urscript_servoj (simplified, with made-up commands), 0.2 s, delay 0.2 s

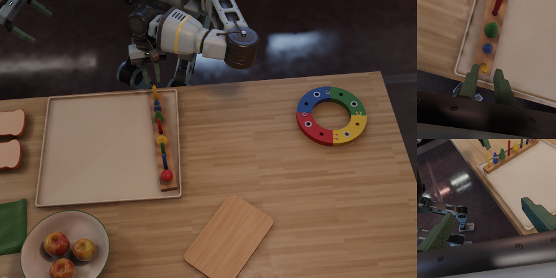R joints 87 48 -24 114 -61 89 -37, 441 -169 243, -11 82 -56, 99 15 2, 110. L joints 132 48 -86 137 -94 103 121, 411 213 139, 25 18 -95, 57 -82 -1, 25. Torso joints 305. Base. Camera 1291 867 1464, -48 -25 -84, -43 90 -2
right: servoj([1.5122, 0.8394, -0.4244, 1.9810, -1.0731, 1.5471, -0.6483])
right: rq_move(0)
left: servoj([2.2952, 0.8438, -1.4979, 2.3833, -1.6463, 1.8005, 2.1186])
left: rq_move(196)
set_torso([0.305])
set_base([0.000, 0.000, 0.0000])

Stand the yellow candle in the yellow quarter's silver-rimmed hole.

left: servoj([2.2769, 0.8497, -1.5051, 2.3884, -1.6689, 1.7883, 2.1198])
set_base([0.000, 0.000, -0.0001])
